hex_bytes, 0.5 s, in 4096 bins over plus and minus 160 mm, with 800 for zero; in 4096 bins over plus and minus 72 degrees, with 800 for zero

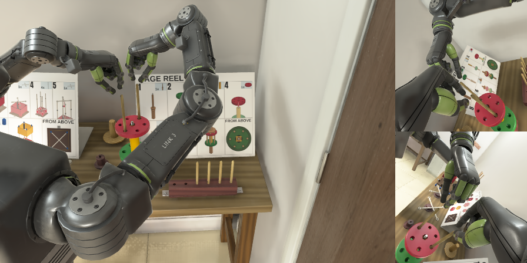R -167 475 890, -29 96 -1, -96 -29 -2, 0, tips 15 36 124, 16 58 125, 6 43 74, -10 40 66, -21 39 60. L -219 476 834, 22 96 19, -73 29 -62, 0, tips 15 -36 125, 16 -58 125, 6 -44 74, -10 -40 66, -21 -39 60. Base. Camera 836, 1 60 80, 100 -1 0

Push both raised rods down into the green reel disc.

8098057FD800800800FFF8028398018137C98038008008008008008008008008008607E27FD800800800FFF8027AB7F57FF84C7F7800800800800800800800800800800800800
